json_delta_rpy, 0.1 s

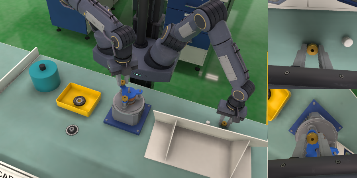R 419 74 185, -1 0 -100, -72 70 1, 24. L 326 534 16, 0 0 -100, 1 -100 0, 24. Base. Camera 1066 334 916, -64 -21 -74, -36 93 4

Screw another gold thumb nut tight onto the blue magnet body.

{"right": {"position": {"x": -0.8, "y": -0.4, "z": -1.5}, "grip": 0.00}, "left": {"grip": 0.00}}
